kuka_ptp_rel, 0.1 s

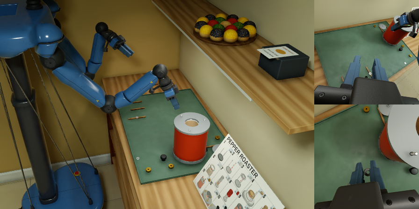R joints 10 36 95 -2 -107 2, 665 -330 221, 39 -11 -91, -24 -97 1, 17. L joints -7 22 143 32 -111 0, 502 53 374, 61 -58 -54, -62 -78 13, 28. Torso joints 716. Base. Camera 157 -1654 1156, 24 80 -55, 96 -28 1

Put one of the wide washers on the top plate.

R: PTP_REL {A1 1.47, A2 3.05, A3 -4.19, A4 0.63, A5 1.16, A6 -1.15}
R: GRIP(9.8)
